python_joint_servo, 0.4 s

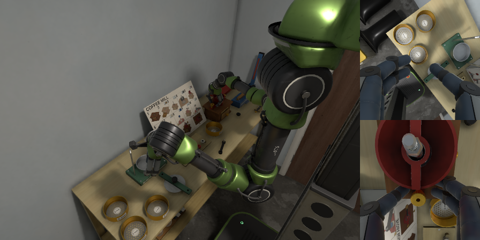R joints 16 15 77 9 -51 152, 614 -384 931, 2 -15 -99, -100 -9 -1, 33, tips 0 -25 146, 12 25 146, -12 25 147. L joints 42 -5 138 45 -104 115, 400 395 1157, 26 15 -95, 75 -65 10, 30, tips 0 24 146, 12 -23 147, -12 -23 147. Torso joints 791. Base. Camera -14 707 1765, 51 -59 -62, -76 -65 -1
right.servo_j([0.286, 0.260, 1.337, 0.164, -0.894, 2.657])
right.gripper.move(0.033)
right.move_thumb(0.000, -0.025, 0.146)
right.move_index(0.012, 0.025, 0.146)
right.move_middle(-0.012, 0.025, 0.147)
left.servo_j([0.739, -0.089, 2.413, 0.785, -1.809, 2.000])
left.gripper.move(0.030)
left.move_thumb(0.000, 0.024, 0.146)
left.move_index(0.012, -0.023, 0.147)
left.move_middle(-0.012, -0.023, 0.147)
torso.move(0.791)
base.move(0.000, 0.000, 0.000)

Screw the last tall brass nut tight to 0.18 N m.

right.servo_j([0.213, 0.295, 1.275, 0.105, -0.856, 2.746])
right.gripper.move(0.034)
right.move_thumb(0.000, -0.026, 0.146)
left.servo_j([0.737, -0.087, 2.411, 0.783, -1.808, 2.000])
left.move_thumb(0.000, 0.025, 0.146)
left.move_index(0.012, -0.023, 0.146)
